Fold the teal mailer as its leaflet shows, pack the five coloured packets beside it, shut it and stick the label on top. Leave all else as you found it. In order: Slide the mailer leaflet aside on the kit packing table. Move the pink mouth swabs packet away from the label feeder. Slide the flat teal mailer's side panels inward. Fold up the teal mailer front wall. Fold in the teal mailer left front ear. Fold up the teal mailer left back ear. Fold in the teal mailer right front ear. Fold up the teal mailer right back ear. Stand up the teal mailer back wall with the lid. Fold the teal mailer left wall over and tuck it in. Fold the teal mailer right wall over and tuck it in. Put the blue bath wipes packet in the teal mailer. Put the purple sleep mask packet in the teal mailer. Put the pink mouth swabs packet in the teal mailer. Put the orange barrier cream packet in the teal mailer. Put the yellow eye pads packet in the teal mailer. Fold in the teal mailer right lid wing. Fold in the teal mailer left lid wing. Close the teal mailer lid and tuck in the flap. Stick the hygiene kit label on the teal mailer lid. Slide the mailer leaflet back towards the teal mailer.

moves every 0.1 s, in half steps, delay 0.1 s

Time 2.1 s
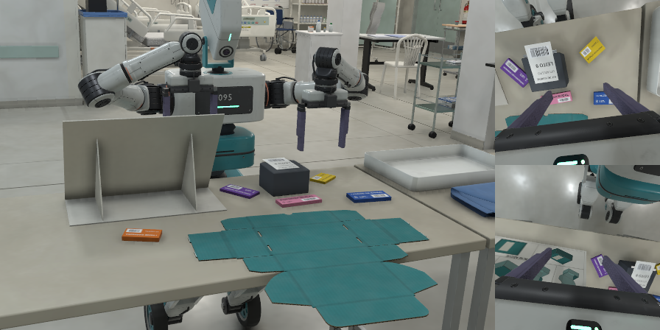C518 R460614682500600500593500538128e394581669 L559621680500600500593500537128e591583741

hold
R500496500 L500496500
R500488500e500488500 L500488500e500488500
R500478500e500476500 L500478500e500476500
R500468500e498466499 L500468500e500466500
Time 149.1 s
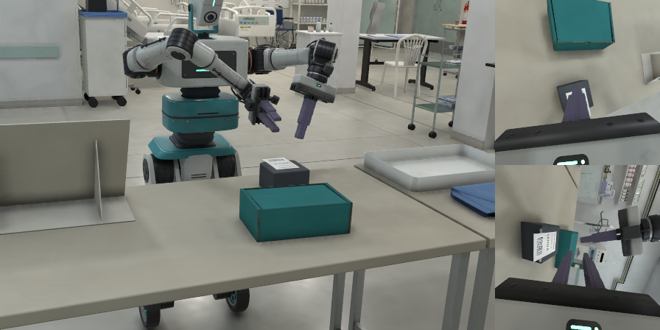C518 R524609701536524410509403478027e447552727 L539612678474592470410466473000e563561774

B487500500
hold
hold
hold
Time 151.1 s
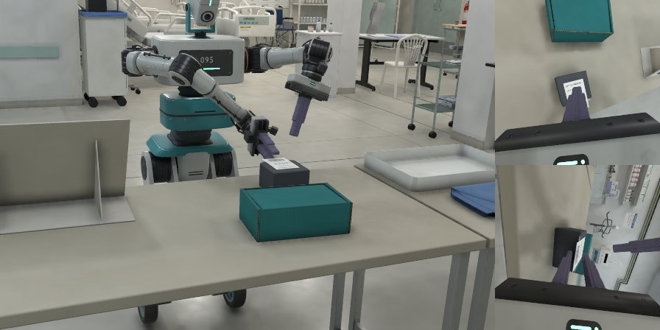C518 R526636698536524410509403478027e451572730 L537613682474592470410466473000e562561777

R500500500500500500473
hold
hold
hold
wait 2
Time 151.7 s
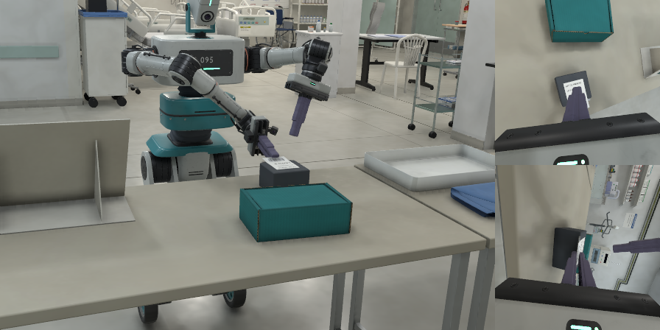C518 R526635698536524410509403478000e451572730 L537613682474592470410466473000e562561777

R499506502
hold
R499502502
R499490502
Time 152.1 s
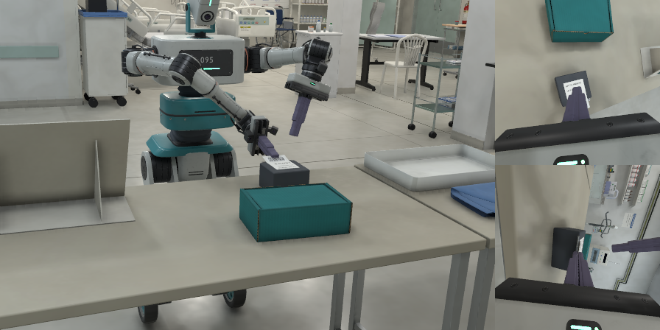C518 R526635698536523410509403478000e451572730 L537613682474592470410466473000e562561777

R499472502
R499458502
R500452500
R500446500
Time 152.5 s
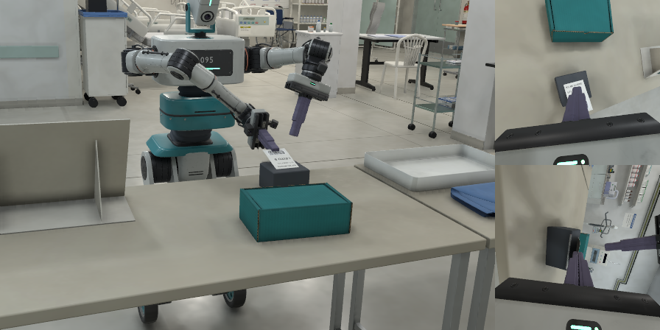C518 R525627698536524410510403477000e449566729 L537613682474592470410465473000e562561777

R501434498
R500430500
R500434500
R500460500
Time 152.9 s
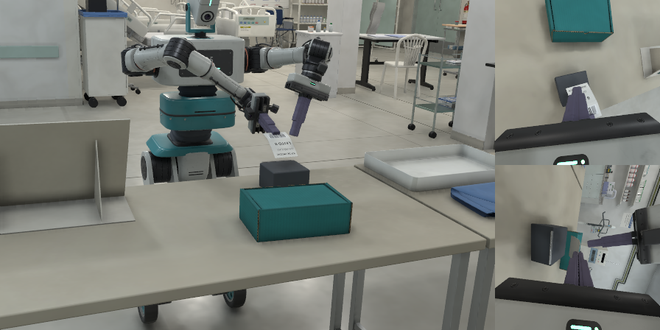C518 R525613698536525410509403477000e445557728 L537613682474592470410465473000e562561777

hold
hold
hold
R500500500
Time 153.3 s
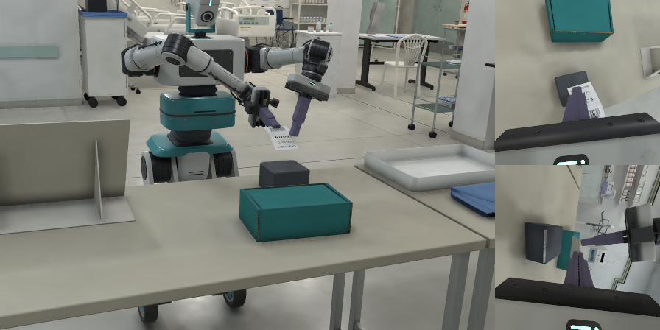C518 R525611698536524410509403477000e445556728 L537613682474592470410466473000e562561777

hold
R501500498
hold
hold
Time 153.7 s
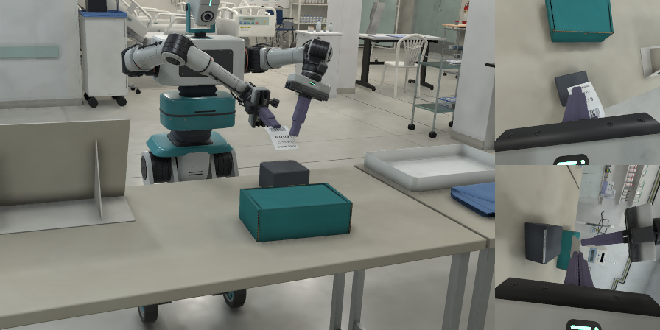C518 R526611698536524410509403478000e445556728 L537613682474592470410466473000e562561777

hold
B503500500
B511500500
R501502498 B523500499
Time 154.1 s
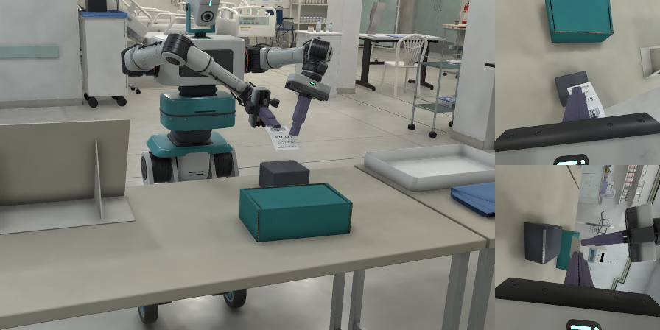C518 R526611697536524410509403478000e446556726 L538612681474592470410466473000e562561775

B535500499
B545500499
B553500499
B559500499
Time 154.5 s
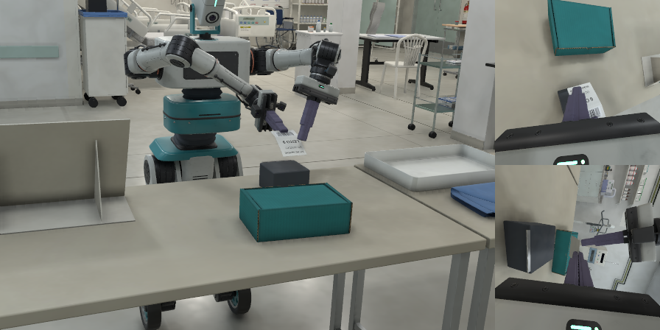C518 R533611679536524410509403478000e452556709 L544612664474592470410466473000e569561757

B563500499
B565500498
B564500498
B561500499
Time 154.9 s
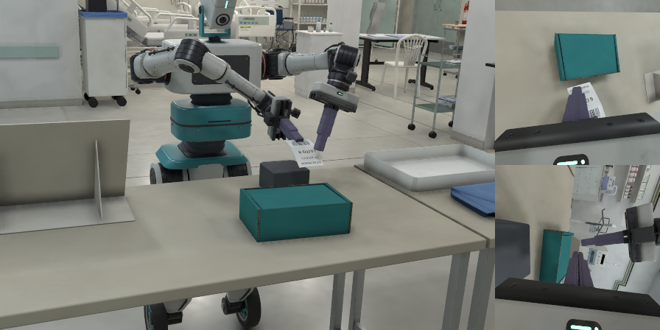C518 R543612652535524410509403477000e462556683 L554613637474592471410466473000e580561731

B555500499
B548500499
B539500499
B528500499
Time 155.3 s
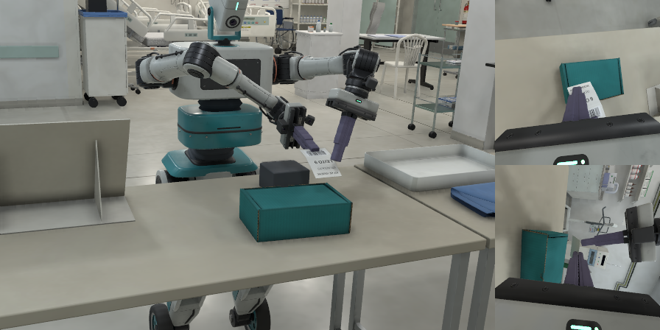C518 R551612632535525410509403477000e470556663 L562613616473592471410466474000e587561710

B517500500
hold
hold
hold
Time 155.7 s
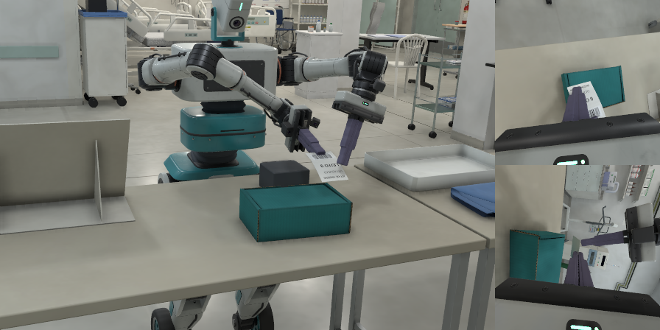C518 R552612628535524410509403477000e472556659 L564613613473592471410466474000e589561706

hold
hold
hold
hold
R470504480506502501500
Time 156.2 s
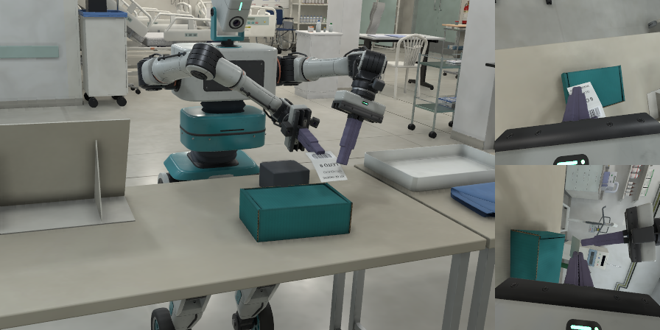C518 R552611628535524410509403477000e472556659 L563613613473592471410466474000e589561706

R439508462512506504500 L495502497
R425508453515506506500 L471508483498500504500
R429508454515506506500 L446516470497500510500
R429508454515506506500 L434520462496498512500
